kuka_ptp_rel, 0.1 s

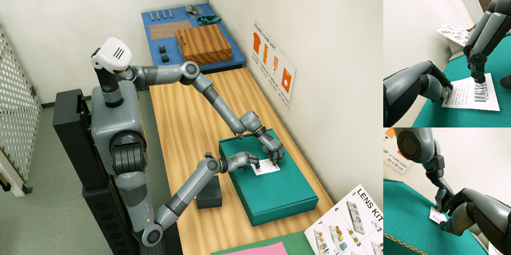R joints -5 25 -26 122 145 42 -126, 558 -103 117, 69 0 -73, 73 -1 69, 22, tips 17 27 123, 25 66 124, 6 66 124, -14 66 121. L joints 80 28 -108 70 57 7 41, 668 -103 99, 15 -35 -93, -49 79 -37, 0, tips 16 -46 121, 24 -52 125, 6 -50 124, -13 -51 121. Torso joints 697. Base. Camera 163 -934 1214, 12 72 -69, 97 -22 -6

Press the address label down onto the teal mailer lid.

R: PTP_REL {A1 -0.53, A2 0.45, A3 0.09, A4 0.85, A5 0.20, A6 0.19, A7 -0.04}
R: GRIP(23.6)
L: PTP_REL {A1 -0.03, A2 0.03, A3 0.08, A4 0.05, A5 -0.02, A6 -0.07, A7 -0.05}
